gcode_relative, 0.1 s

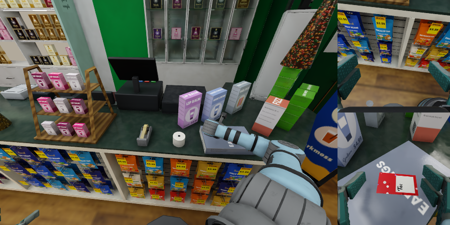R 292 -643 96, 2 -82 -57, -99 -10 10, 100. L 527 233 72, 62 -53 -58, -62 -78 5, 120. Camera 88 -57 596, 63 -52 -58, -64 -77 0

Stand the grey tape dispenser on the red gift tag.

T1 G91 G1 X14.3 Y15.7 Z1.7 A0.1 B-0.1 C2.3 S100.4
